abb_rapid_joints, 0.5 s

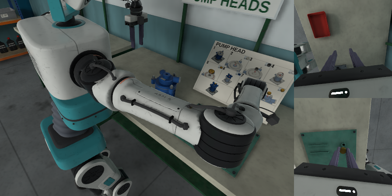R joints 109 79 -121 96 -88 77 -69, 414 -480 61, 1 0 -100, -100 9 -1, 25. L joints 118 40 -111 92 -69 88 -35, 488 215 220, 0 0 -100, 99 12 0, 52. Torso joints 373. Base. Camera -101 -614 625, 49 61 -63, 78 -62 1
T_ROB_R: MoveAbsJ [108.7,79.0,-120.7,96.5,-88.2,77.0,-68.6], vmax, fine, tool0;
T_ROB_R: g_MoveTo 24.6;
T_ROB_L: MoveAbsJ [118.5,40.1,-110.7,92.5,-68.7,87.5,-35.3], vmax, fine, tool0;
T_ROB_L: g_MoveTo 51.9;
Set_torso [373.4];
Set_base [0.0,0.0,0.0];

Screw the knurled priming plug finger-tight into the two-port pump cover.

T_ROB_R: MoveAbsJ [111.6,71.7,-113.9,106.6,-84.5,84.8,-86.9], vmax, fine, tool0;
T_ROB_R: g_MoveTo 0.0;
Set_base [-0.1,0.0,0.0];
